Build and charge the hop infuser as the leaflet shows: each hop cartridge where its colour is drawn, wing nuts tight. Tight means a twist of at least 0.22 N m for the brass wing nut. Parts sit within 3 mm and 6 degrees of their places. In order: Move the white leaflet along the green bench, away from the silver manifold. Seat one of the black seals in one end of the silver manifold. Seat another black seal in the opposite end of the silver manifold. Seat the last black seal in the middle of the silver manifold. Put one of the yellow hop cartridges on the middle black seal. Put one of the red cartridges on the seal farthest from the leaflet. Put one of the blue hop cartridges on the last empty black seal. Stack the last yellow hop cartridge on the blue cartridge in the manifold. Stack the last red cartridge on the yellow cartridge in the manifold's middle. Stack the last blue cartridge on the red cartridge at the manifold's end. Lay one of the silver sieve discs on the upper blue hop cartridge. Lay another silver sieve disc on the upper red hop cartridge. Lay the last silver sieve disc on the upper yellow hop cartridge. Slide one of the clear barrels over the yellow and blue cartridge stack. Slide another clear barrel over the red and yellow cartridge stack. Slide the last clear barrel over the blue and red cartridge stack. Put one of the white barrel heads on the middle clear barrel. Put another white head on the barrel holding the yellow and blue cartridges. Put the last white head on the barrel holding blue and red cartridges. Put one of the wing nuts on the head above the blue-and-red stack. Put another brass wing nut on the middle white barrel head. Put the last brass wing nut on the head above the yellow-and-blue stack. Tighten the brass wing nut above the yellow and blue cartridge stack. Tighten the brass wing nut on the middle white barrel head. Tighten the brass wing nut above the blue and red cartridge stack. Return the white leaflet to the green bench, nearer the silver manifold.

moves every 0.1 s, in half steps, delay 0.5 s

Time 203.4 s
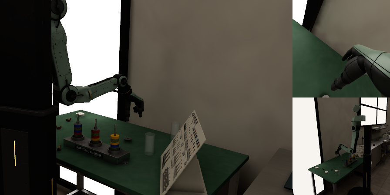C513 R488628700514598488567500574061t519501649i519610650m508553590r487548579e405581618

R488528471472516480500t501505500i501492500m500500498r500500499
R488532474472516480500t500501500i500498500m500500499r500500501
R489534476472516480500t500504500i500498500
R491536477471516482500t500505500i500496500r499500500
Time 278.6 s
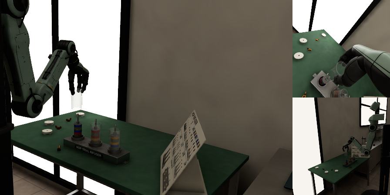C513 R415584651499600500537501593047t520522648i531587650m508588650r486552567e383580560

R500506500
hold
hold
hold
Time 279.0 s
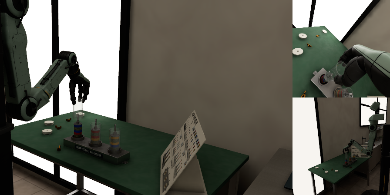C513 R416597651499600499537501593047t520522648i531587650m508588650r486552567e380582553

R500504500
R499512497
R499518497
R500520500
R500520500
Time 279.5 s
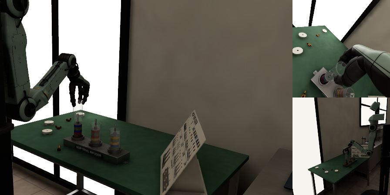C513 R416598651500600500537501593047t520522648i531587650m508588650r486552567e380582552

R500524500
R500532500
R500542500
R500554500
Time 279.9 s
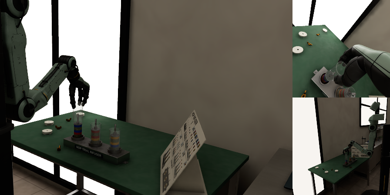C513 R415601650500600500537501593047t520522648i531587650m508588650r486552567e379582550

R500560500
R500548500
R499530497
R499518497
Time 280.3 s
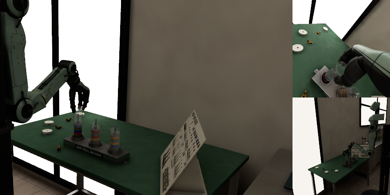C513 R416609650499600499537501593047t520522648i531587650m508588650r486552567e378582547

R500516500
R500512500
R500508500
hold
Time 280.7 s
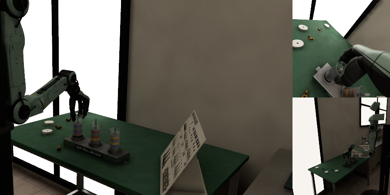C513 R416619651499600499537501593047t520522648i531587650m508588650r486552567e377582545

hold
R500500500
hold
Rt501512499i500494499m499494499
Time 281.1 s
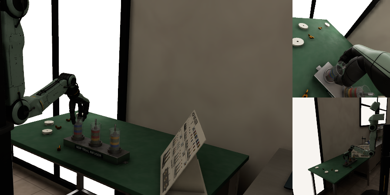C513 R416622650500600500537501593047t520522648i531587650m508588650r486552567e376582543

Rt500504500i500498500m500498500
R500498500t500499500i500501500m500501500
hold
Ri500501500m500501500
R500494500t500499500i500501500m500501500
R500488500t500497500i500503500m500503500
R500480500t500493500i499509500m500507500r500498504
R499472502t500492500i499511500m500510500r500498506
R495460504500496500500t500491500i500511500m500511500r500499506
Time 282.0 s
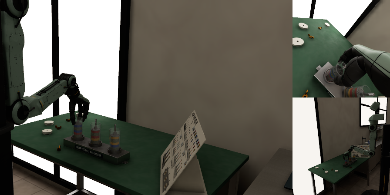C513 R416622650500600500537500593051t520519649i531589650m508589650r486552567e376582543

R489452510500492500500t500490500i500510500m500511500r500499507
R468466524500486500500t500490500i500510500m500510500r500499506
R442486542500478500500t500494500r500498505
R427508555498474499500r500499503
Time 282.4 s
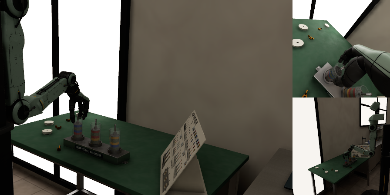C513 R416619650500600500537500593060t520515649i531595650m508595650r486551569e376582544

R422524559500472500500
R420532558501470503500
R421536556502470501500
R424542556502472501500
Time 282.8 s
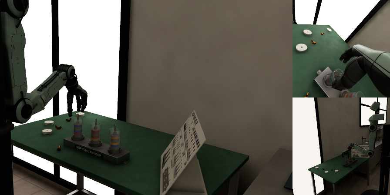C513 R410611654500600500529500596086t519503649i531608650m508608650r487549577e377582547

R424546556502472501500
R424548556502470501500
R428552553502470501500
R430556553503470502500
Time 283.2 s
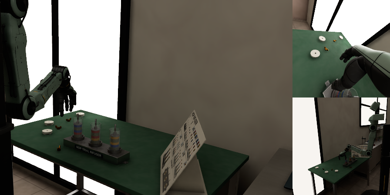C513 R393616667500600499507501600089t519502649i531610650m508610650r487548579e378582555

R435560549503472502500
R445564541502474501500
R459564531502478501500
R478550516503486502500
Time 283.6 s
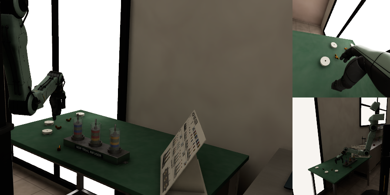C513 R376627680501600499485501599089t519502649i531610650m508610650r487548580e378580565

R494534506
R501518498
hold
R501500498500500500500
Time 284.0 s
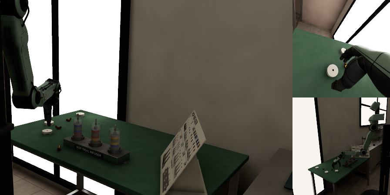C513 R363640690501600499464501593089t519502649i531610650m508610650r487548580e376576577

hold
hold
R500512500t500502500m500498500
R501522498t500505500i500497500m500495500
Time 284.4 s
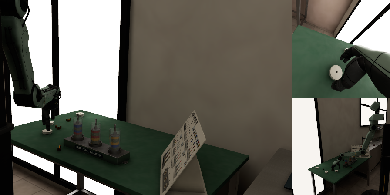C513 R361647691500600500460500592089t519502649i531610650m508610650r487548580e376575580

R501528498499500502500t500509500i500493500m500492500
R500528500t500511500i500490500m500490500
R500522500t500511500i500490500m500489500
R500512500t500510500i500490500m500489500
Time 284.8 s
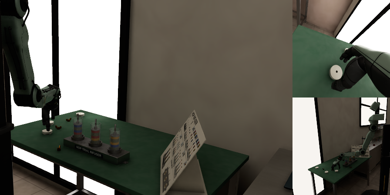C513 R361648691500600500460500592088t519502649i531610650m508610650r487548580e376575580

Rt500510500i500490500m500489500
Rt500509500i500489500m500495500
R500500500t500497500i500494500m500499500
Rt500498499i500498499m500498499
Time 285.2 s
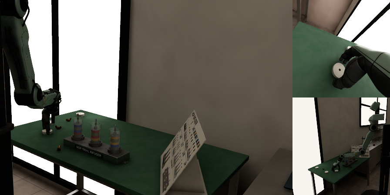C513 R361653691500600500460500592066t520514649i531600650m508598650r487548580e376574582

Rt500505499i500497499m500496499r500500499
Rt501514498i499495499m500493498r500500496
R500492500t501518498i499494499m500492498
R500480500t501516498r500500496
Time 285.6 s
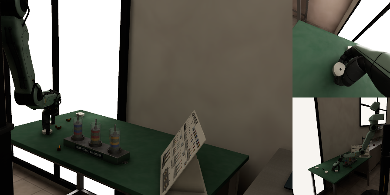C513 R361654691500600500460500592052t520520649i531590651m508591650r487548580e376574582

R500464500t501516498i499492499m500491498r500500497
R500452500r500500497
R500450500r500501497
R501458498r500501497
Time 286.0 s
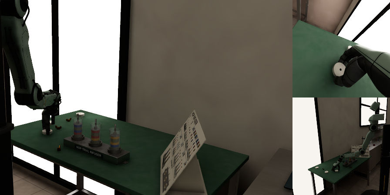C513 R361654691500600500460500592051t520520648i531589650m508590650r487548577e376574582

R501476498
R500492500r500501497
hold
hold
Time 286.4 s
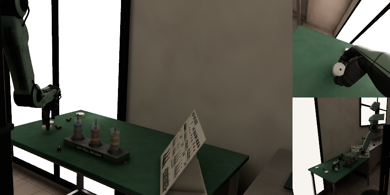C513 R361645691500600500460500592050t520520649i531588650m508589650r487549573e376575580

R501488498500502500500r500501498
R505472496500506500500
R519452486500510500500
R534436477500514500500
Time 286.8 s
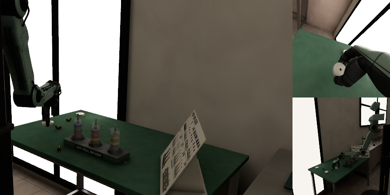C513 R361641691500600500460500592050t520520649i531588650m508589650r486550570e376575579

R550430466500518500500
R561432456500520500500
R570440450497520501500
R574444448497520501500
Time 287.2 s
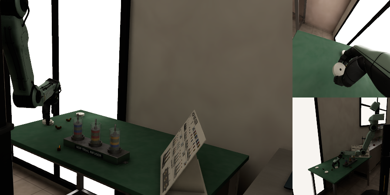C513 R363635689500600500464500593050t520520649i531588650m508589650r486551567e376576577

R575450446498520499500
R578454445498520499500
R579458444498520499500
R580460442497520498500
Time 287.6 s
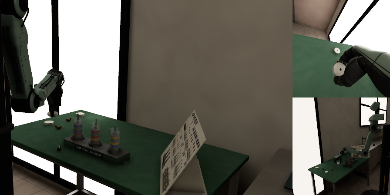C513 R374622682499600501476499597050t520520649i531588650m508589650r486551567e378579570

R583464441496520500500
R583466441497520501500
R583470441498520499500
R585474441498520499500
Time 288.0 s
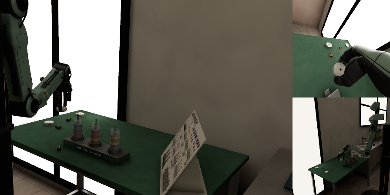C513 R391611670499600501492499600050t520520649i531588650m508589650r486551567e380581561

R587478439498520499500
R585482438498520499500
R587490439497520498500
R585502441497520498500
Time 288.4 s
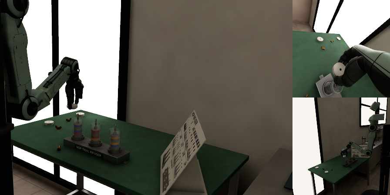C513 R408603657499600501507499600050t520520649i531588650m508589650r486551567e381581555

R574520448498518499500
R559536457498516499500
R534538477498512499500
R513530491
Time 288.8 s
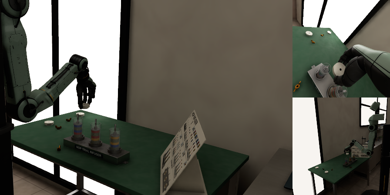C513 R427598643499600501522499597050t520520649i531588650m508589650r486551567e381582551

R503518499499502497500
hold
hold
hold
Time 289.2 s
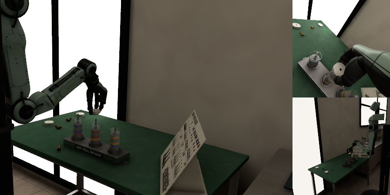C513 R442603632498600500535500594050t520520649i531588650m508589650r486551567e381582548

Rt500516498i500493499r500501500
hold
hold
R500504500
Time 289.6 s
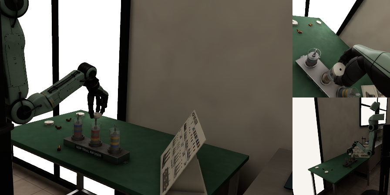C513 R443607632499600500536500593050t520520649i531588650m508589650r486551567e380582546

R500508500
R500514500
R500518500
R498524499
R500528500
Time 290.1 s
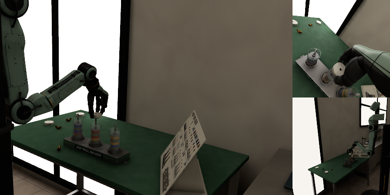C513 R443607632499600500536500593050t519520649i531588650m508589650r486552567e380582546

R500526500
R500522500
R500516500
R500510500
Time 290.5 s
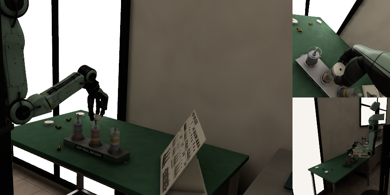C513 R443610632499600500536500593050t519520649i531588650m508589650r486552567e379582546

hold
hold
Rt501512498i499495499m500493498
Rt500504500i500498500m500498500
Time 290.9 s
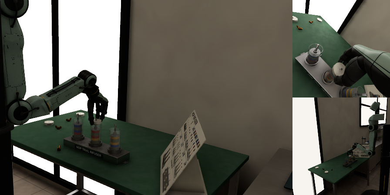C513 R443616632499600500536500593050t519520649i531588650m508589650r486552567e378582544

Rt500499500i500501500m500501500
R500498500
R500486500i500501500m500501500
R497472501t500499500i500501500m500501500
R488454511t500497500i500503500m500503500
R476440527t500494500i500508500m500507500r500498503
R455446547t500492500i499511500m500509500r500497507
R439464565t500491500i499512500m500510500r500497508
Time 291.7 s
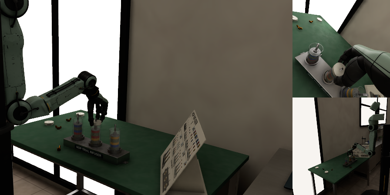C513 R443616632499600500536500593053t519518649i531590650m508591650r486552567e378582544

R431482574t500490500i499511500m500511500r500498508
R427492577t500491500i500509500m500509500r500499506
R425502576t500495500
R428508575
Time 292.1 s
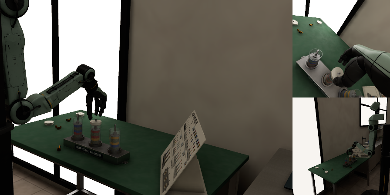C513 R440607635500600500536500593059t519515649i532593650m508594650r486552568e380582546

R428514575
R428518575502502501500
R429524573
R429528573
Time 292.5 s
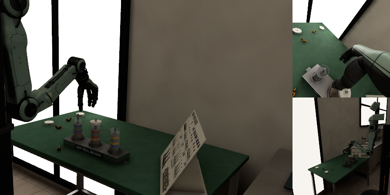C513 R425602651500600500536500593085t519504649i531608650m508607650r487548578e381582553

R432534573
R436540570
R442546560
R453550548
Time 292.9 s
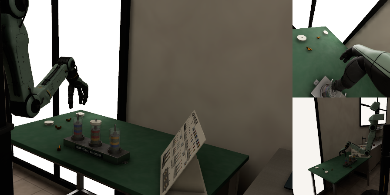C513 R409605667500600499537501593089t519502649i531610650m508609650r487548579e381580562

R472542529
R490530512
R499516502
hold
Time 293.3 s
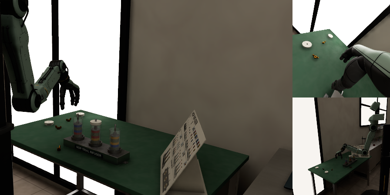C513 R394612684500600499537501593089t519502649i531610650m508610650r487548579e378578572

hold
hold
hold
B505500500
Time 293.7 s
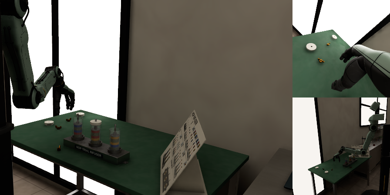C513 R386621691500600499537501593089t519502649i531610650m508610650r487548579e377576577

B513500500
B522500500
B531500500
B539500500
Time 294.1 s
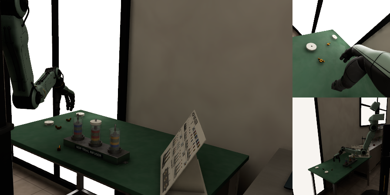C513 R386622691499600500537500593089t519502649i531610650m508610650r487548579e377577576

B546500500
R501502503 B551500500
B555500500
B558500500
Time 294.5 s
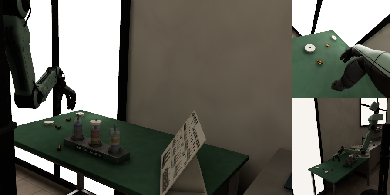C513 R388621695499600501537500593089t519502649i531610650m508610650r487548579e378577581

B560500500
B560500500
B558500501
B555500501
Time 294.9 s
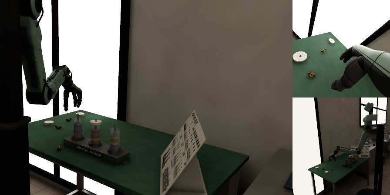C513 R393622715499600500537500593089t519502649i531610650m508610650r487548579e384577600

B551500500
R499498497 B545500500
B539500500
B531500500
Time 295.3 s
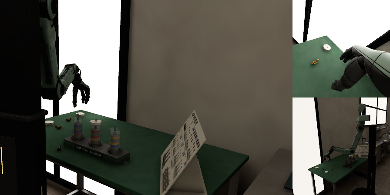C513 R401622741499600500537500593089t519502649i531610650m508610650r487548579e391577625

B522500500
B513500500
hold
hold
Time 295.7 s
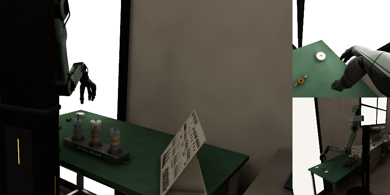C513 R407622762499600500537500593089t519502649i531610650m508610650r487548579e398576647

hold
hold
hold
hold
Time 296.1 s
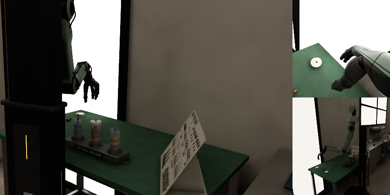C513 R410622773499600500537501593089t519502649i531610650m508610650r487548579e401576657

hold
hold
R491504503
R478514512
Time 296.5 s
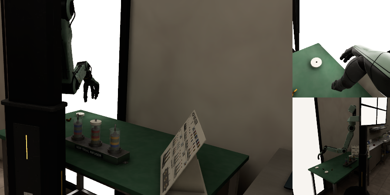C513 R410622772499600500537500593089t519502649i531610650m508610650r487548579e401577657

R460528529
R444540543
R437550550
R436560552501498498500
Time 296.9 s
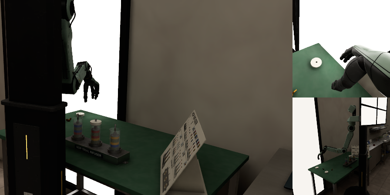C513 R410622772499600500537500593089t519502649i531610650m508610650r487548579e401577657

R449564546
R463564536
R481552519
R494536506
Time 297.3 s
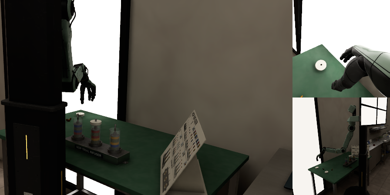C513 R402627778499600500537501593089t519502649i531610650m508610650r487548579e398574662

R500518500
hold
R500500500
hold
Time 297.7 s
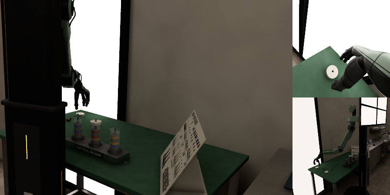C513 R391642788500600499536501593089t519502649i531610650m508610650r487548579e393568674

hold
hold
R500490500
R500476500
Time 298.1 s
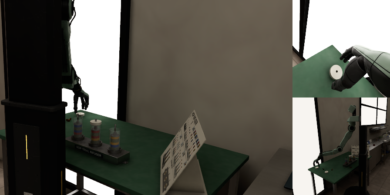C513 R390646789500600500536500593089t519502649i531610650m508610650r487548579e393567676

R502456501
R503442502
R504434505
R503436507
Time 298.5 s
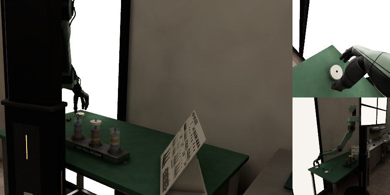C513 R390646789500600500536500593089t519502649i531610650m508610650r487548579e393567676

R503452507
R502472504
R501488503
hold
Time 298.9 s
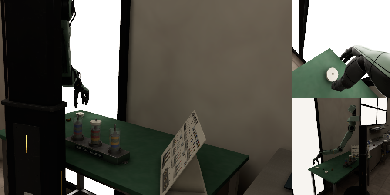C513 R390636789500600501536499593089t519502649i531610650m508610650r487548579e393568674

hold
hold
hold
B495500500
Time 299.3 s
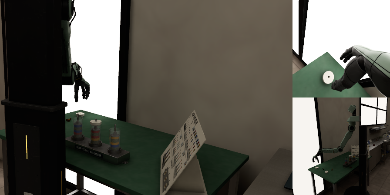C513 R391627790500600500536500593089t519502649i531610650m508610650r487548579e394568674

B489500500
B488500500
hold
hold
hold
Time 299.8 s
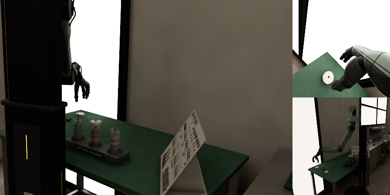C513 R391627790500600500536500593089t519502649i531610650m508610650r487548579e394568675

hold
hold
hold
hold
